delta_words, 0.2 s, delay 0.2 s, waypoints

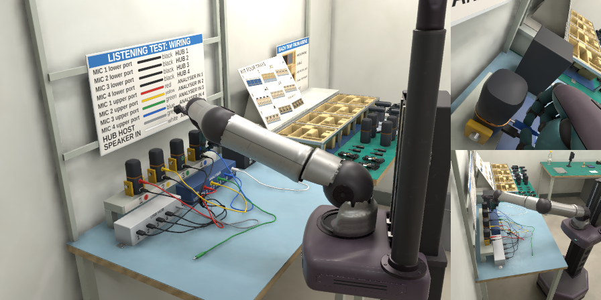R -92 598 1574, -15 99 9, 54 0 84, 0, tips 17 37 105, 19 54 108, 6 45 62, -10 42 56, -22 42 51. Base. Camera 729, -2 35 94, 100 4 0

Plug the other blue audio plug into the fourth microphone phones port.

R left 10 up 1 away 4 cw 4t503515491i504483487m500500500r500500500l501499501 B500500500
